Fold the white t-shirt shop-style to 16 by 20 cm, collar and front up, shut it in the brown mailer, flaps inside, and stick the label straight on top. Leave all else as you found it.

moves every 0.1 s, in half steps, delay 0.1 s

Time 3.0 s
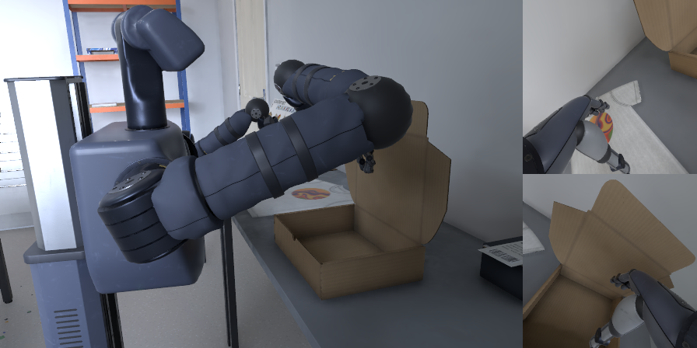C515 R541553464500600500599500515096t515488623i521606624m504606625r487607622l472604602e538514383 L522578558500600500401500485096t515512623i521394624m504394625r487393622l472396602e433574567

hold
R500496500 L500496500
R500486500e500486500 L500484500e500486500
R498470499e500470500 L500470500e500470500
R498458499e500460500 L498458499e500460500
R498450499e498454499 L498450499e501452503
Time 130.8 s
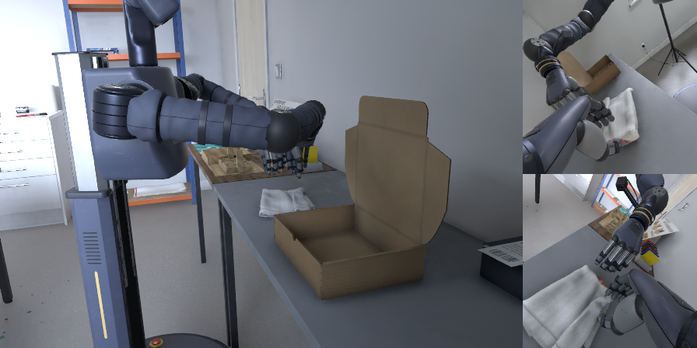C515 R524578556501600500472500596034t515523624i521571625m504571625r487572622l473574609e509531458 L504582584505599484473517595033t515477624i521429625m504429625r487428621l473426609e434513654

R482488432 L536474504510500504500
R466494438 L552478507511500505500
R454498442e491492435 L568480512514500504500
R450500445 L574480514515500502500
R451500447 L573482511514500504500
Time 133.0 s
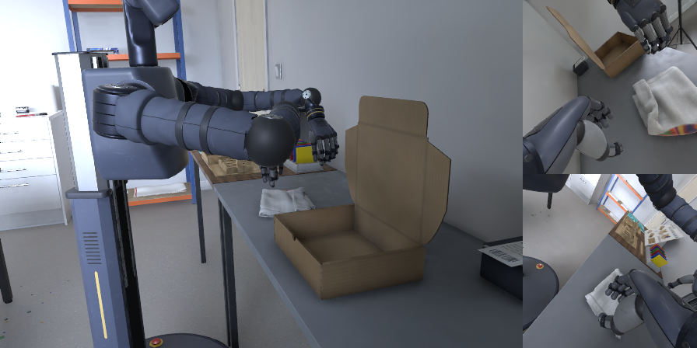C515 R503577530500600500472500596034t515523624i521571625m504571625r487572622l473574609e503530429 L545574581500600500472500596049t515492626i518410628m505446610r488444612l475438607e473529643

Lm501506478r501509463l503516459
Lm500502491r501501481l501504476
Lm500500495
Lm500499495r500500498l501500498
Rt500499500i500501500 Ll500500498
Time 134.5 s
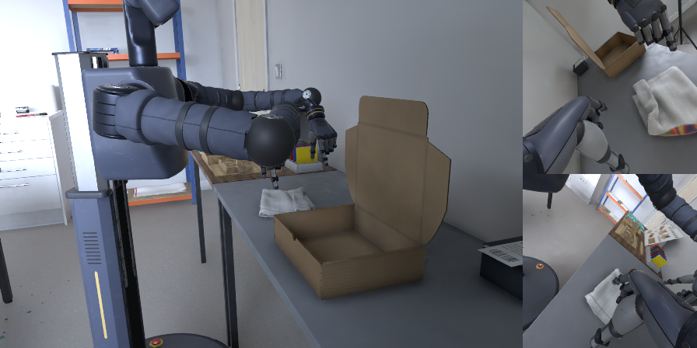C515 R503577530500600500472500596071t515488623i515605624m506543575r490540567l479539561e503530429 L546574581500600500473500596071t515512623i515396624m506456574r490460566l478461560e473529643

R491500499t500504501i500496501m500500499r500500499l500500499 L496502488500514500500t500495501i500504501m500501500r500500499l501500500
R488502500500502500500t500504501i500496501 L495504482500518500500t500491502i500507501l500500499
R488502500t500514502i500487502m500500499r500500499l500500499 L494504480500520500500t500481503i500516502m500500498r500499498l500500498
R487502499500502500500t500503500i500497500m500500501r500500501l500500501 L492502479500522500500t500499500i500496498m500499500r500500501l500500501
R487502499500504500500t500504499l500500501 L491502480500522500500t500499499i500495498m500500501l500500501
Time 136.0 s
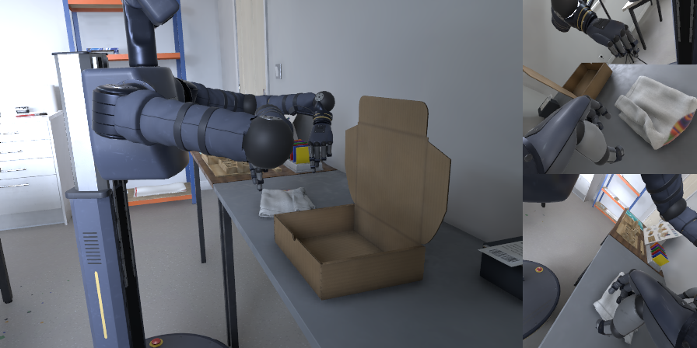C515 R494578529500600500478500598029t515516625i515576625m506544575r490540566l479539559e502531427 L540577566500600500530500596031t515485625i515422626m506456574r490460566l479461560e488534632

R487502499500502500500t500507500i500495500 L493502481500522500500t500498500i500505500m501500500r499500500l501500500
R488502500500502500500t500505500i500495500 L493504481500522500500t500498500i500503500m500500501r500500501l500500501
R488502500500504500500t500504500i500495500e501492498 L492506479500520500500t499500501i499501501l500500501
R490502501t500504500i500495500 L491506477500520500500t500497500
R493502500500502500500t500504499i500496499 L489508476500522500500t500496500i500503500
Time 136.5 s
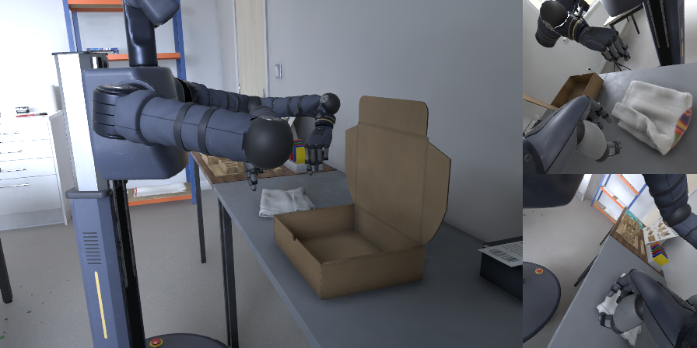C515 R490579529500600500481500598017t515525625i515570626m506543575r490540566l479539559e503530427 L538578560500600500549500587019t515477624i515430625m506456574r490460566l479461560e493535627

R493502500t501516496i502485496m500500497r500501498l500500498 L486510477500522500500t501490498i501510498m500500499r500500499l500500499
R494502501500502500500t500501500i500498500m500500499r500501500l500500501 L484512476500522500500t502479495i503521494m500500497r500500497l501500497
R494502501t500506499i500494499m500500499r500500499l500500499 L484510476500522500500t500498500i500502500m500500501r500500501l501500500
R494502501500502500500t499493502i498506502m500500502r500500501l500500501 L487510475500522500500t499508502i498491502l500500501
R494502501500504500500i499504501 L487510475500520500500i498488503r500500502
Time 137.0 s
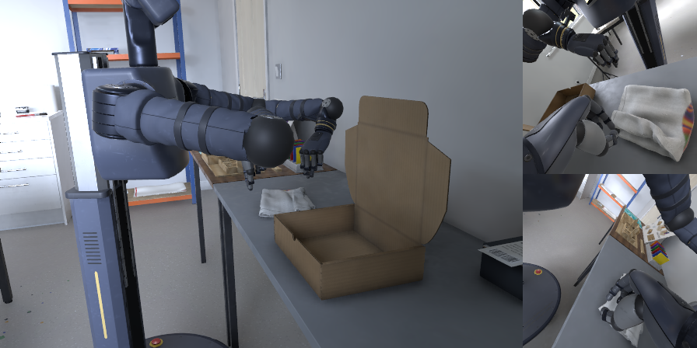C515 R489580530500600500482500598003t515534623i516561624m506543573r490541565l479539559e503531427 L534581554500600500566500575001t516465622i516441623m506457573r490460565l479461558e497537621

R494502501 L487510475500520500500l500500501e516502479
R494502501500502500500t500498500 L486510474500522500500e517500477
R496502500500502500500 L484510476500522500500
R494502498500502500500 L487510475500522500500
R493502500500502500500 L487512475500522500500
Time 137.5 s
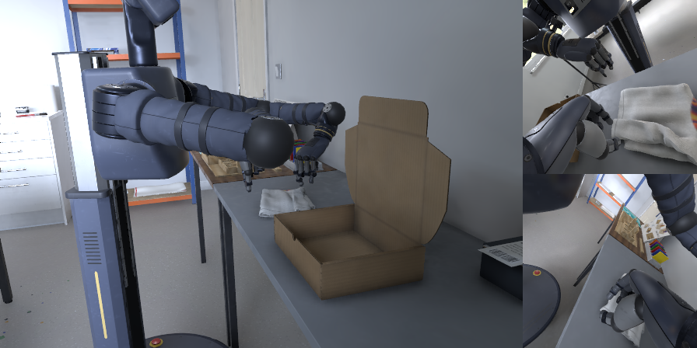C515 R487580530500600500485500599011t515528624i515565625m506543575r490541566l479539560e503531428 L531584547500600500580500560014t515474624i515433625m506456575r490460566l479461560e501538615

R494504501500504500500 L486512477500522500500
R494504501 L484510476500520500500
R494502501500502500500 L486510474500520500500
R494500501500502500500 L487510475500522500500
R494502501500502500500 L487510475500522500500
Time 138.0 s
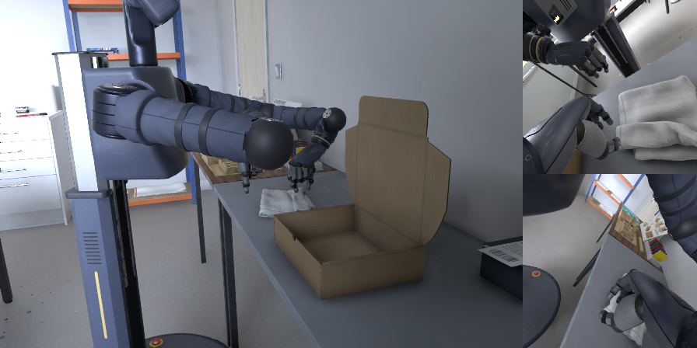C515 R486581530500600500487500599011t515528624i515565625m506543575r490541566l479539560e503532428 L527587540500600500591500542014t515474624i515433625m506456575r490460566l479461560e505541608

R494502501500502500500 L486510477500522500500
R496502500500502500500 L488520481500516500500
L495534490500508500500
L498540496e500512493
L498536499
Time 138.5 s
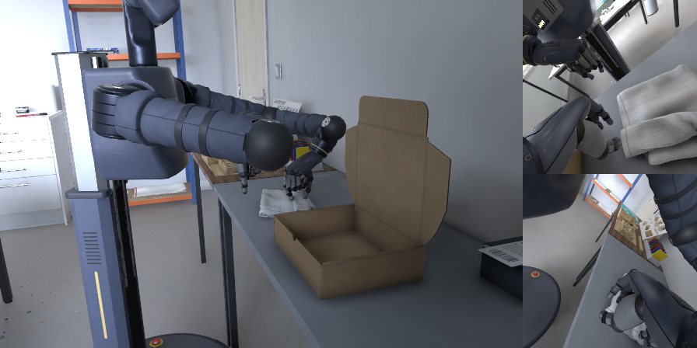C515 R485581530500600500489500599011t515528624i515565625m506543575r490541566l479539560e503532428 L524593535500600500596500528014t515474624i515433625m506456575r490460566l479461560e506544603

L500522500
L500510500
L500502500
hold
R499500502
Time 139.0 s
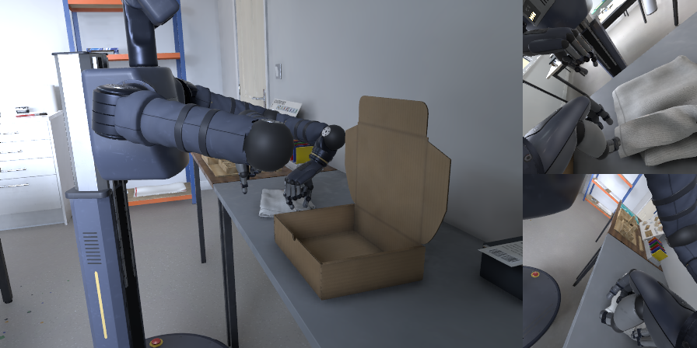C515 R485581530500600500489500599011t515528624i515565625m506543575r490541566l479539560e503532428 L524597535500600500596500529014t515474624i515433625m506456575r490460566l479461560e506545603

hold
hold
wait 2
L499504502
L498510503
L499512502
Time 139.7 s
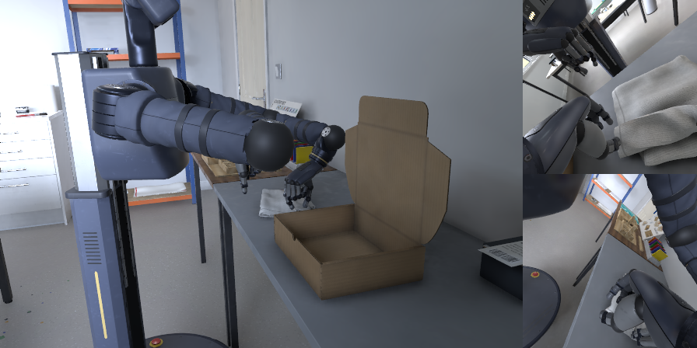C515 R485581531500600500489500599011t515528624i515565625m506543575r490541566l479539560e503532428 L524598536500600500596500529014t515474624i515433625m506456575r490460566l479461560e505545603

L500510500
L499510502500502500500
L497510501
L497508501
L500502500
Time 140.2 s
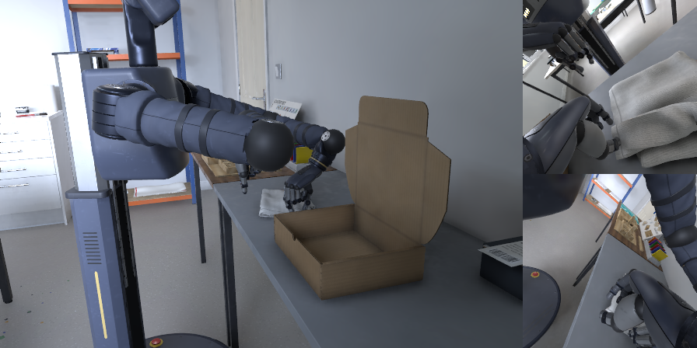C515 R485581531500600500489500599011t515528624i515565625m506543575r490541566l479539560e503532428 L524601536500600500596500528014t515474624i515433625m506456575r490460566l479461560e505546603

hold
hold
L500500500
L500502500
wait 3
L500502500
L500504500
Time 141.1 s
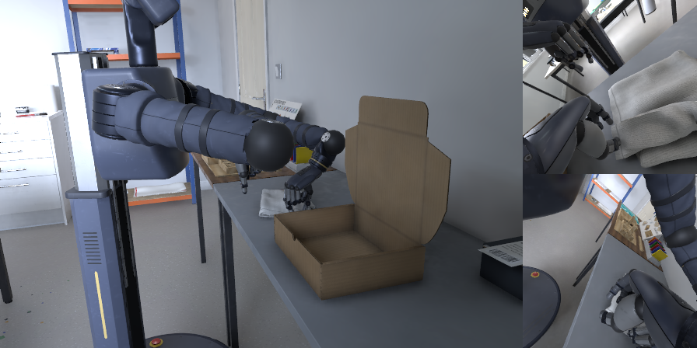C515 R485581531500600500489500599011t515528624i515565625m506543575r490541566l479539560e503532428 L524601536500600500596500528014t515474624i515433625m506456575r490460566l479461560e505547603

hold
L500502500t500499500
L500504500t501493499i501506499m500500499r500500499l500500499
Lt500497500i500502500m500500499r500500499l501500500
Lt500494499i500505499l500500499
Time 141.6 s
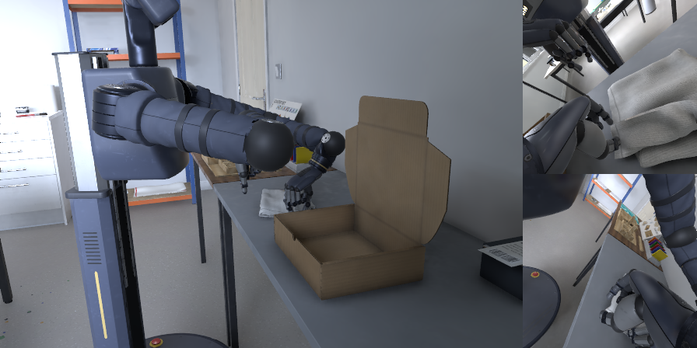C515 R485581531500600500489500599011t515528624i515565625m506543575r490541566l479539560e503532428 L524603536500600500596500528009t515470624i516436625m506456574r490460566l479461559e505547602

L500502500t501486496i502513496m500500497r500500497l500500498
Lt502477492i503522492
Lt501484494i502515494m500500497r500500497l501499497
Lt500493498i501507498m500500497r500500497
L498502499t500496499i500503499m500500497r500500497l501499498
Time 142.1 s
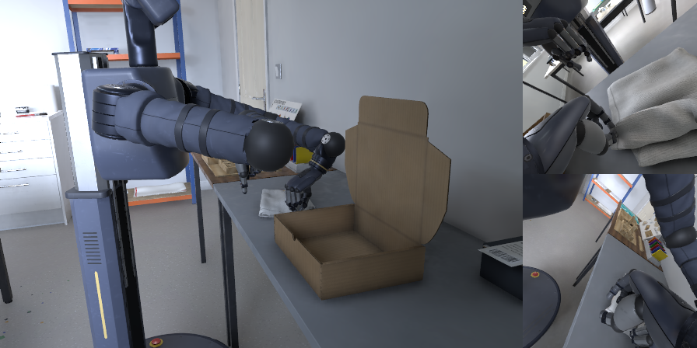C515 R485581531500600500489500599011t515528624i515565625m506543575r490541566l479539560e503532428 L524603536500600500596500528000t516461622i517446622m506456570r490460562l479460556e505547602

Lt500499500i500501500m500500497r500500497l500500498
L500502500t500500501i500500501m500500497r500500497l500500498
Lt500502501i500498501m500500497r500499498l500500498
L500502500m500500499l500499499
Li499498501m500500501r499499501l500500501
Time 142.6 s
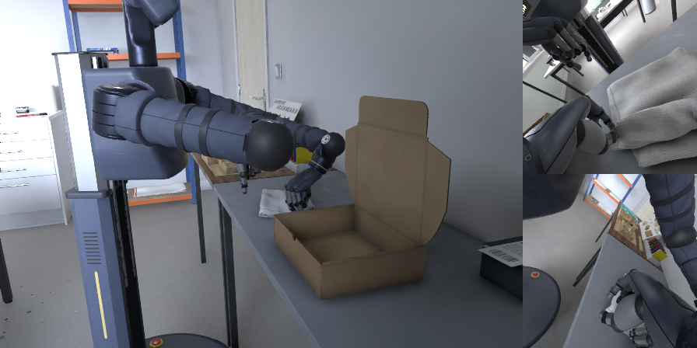C515 R485581531500600500489500599011t515528624i515565625m506543575r490541566l479539560e503532428 L524603536500600500596500528000t516462623i516444624m506456566r490459558l479459553e505547602

Lt499502501i499498501m500500502
Lt499503501i499497501m500500502r500500503
L499504502t499504501i499497501m500500505r500500504l500500502
Lt499505501i499497501m500500505r500500504l501502503
L500502500t500503501i500499500m500500506r500501505l501501505
Lt500497500i501505499m500500502r500500502l500500503
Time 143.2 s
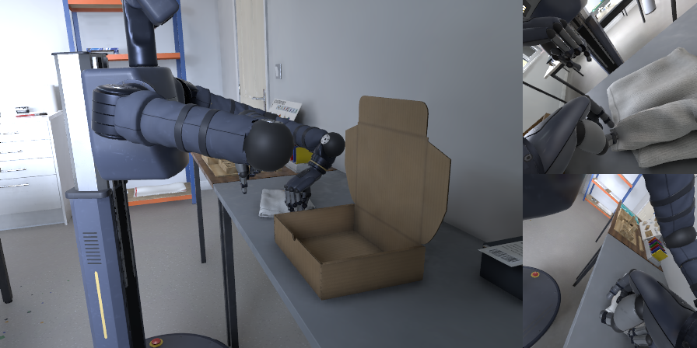C515 R484581531500600500489500599011t515528624i515565625m506543575r490541566l479539560e503532428 L524603536500600500596500528000t515464623i516440625m507456573r490460564l479461558e505547602

Lt501491498i502511497m500500498r500500498l500499499
L502504501t501486495i502515494
Lt501486495i502514494m500500497r500500497l501499497
L500502500502500501500m500500497r500500497
Lt502483493i503517493m500500497l500499498
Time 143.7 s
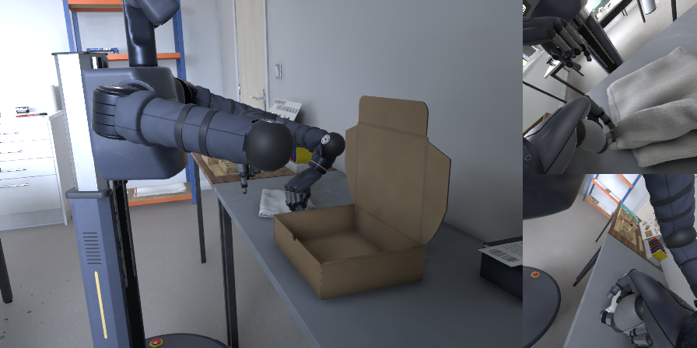C515 R484581531500600500489500599011t515528624i515565625m506543575r490541566l479539560e503532428 L524603536500600500596500528000t515460623i516445624m507456570r490460561l479460555e505547602

Lt502480491i504519491m500500497r500500497l500500498
L499504502i504520490m500500497l500500498
Lt502479491m500500497r500499497l500499498
Lm500500497l500499498
Li504521490l500499498
Lm500499498r500499499
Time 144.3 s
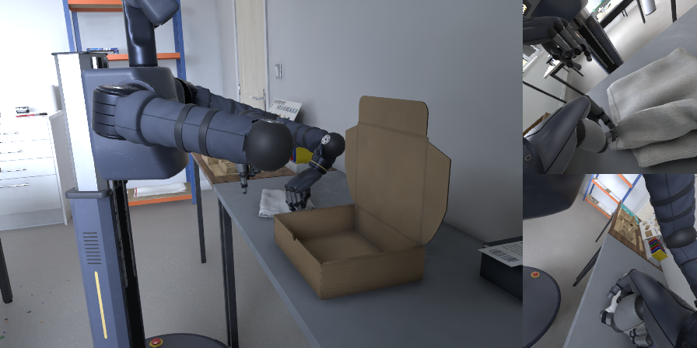C515 R485581531500600500489500599011t515528624i515565625m506543575r490541566l479539560e503532428 L524603536500600500596500528000t516460623i517446624m507456564r490459557l478458551e505547602

hold
Lr499499499
L500502500r499499499
hold
L499504502
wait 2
L500498500
L502494501
L502488501
